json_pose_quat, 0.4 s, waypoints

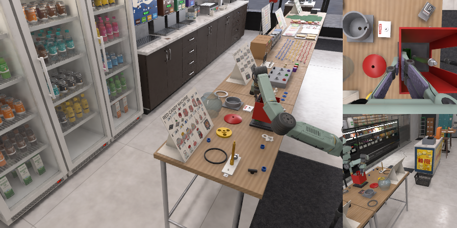R 755 -247 172, 1 -34 -94, -100 1 -2, 4. Base. Camera 503 1302 998, 43 -73 -53, -87 -49 -3
{"arm": {"position": [0.755, -0.247, 0.172], "rotation": [0.118, 0.691, -0.701, 0.128], "gripper": 0.004}, "base": [0.000, 0.000, 0.000]}

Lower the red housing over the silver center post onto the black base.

{"arm": {"position": [0.754, -0.245, 0.152], "rotation": [0.124, 0.689, -0.704, 0.122], "gripper": 0.000}}
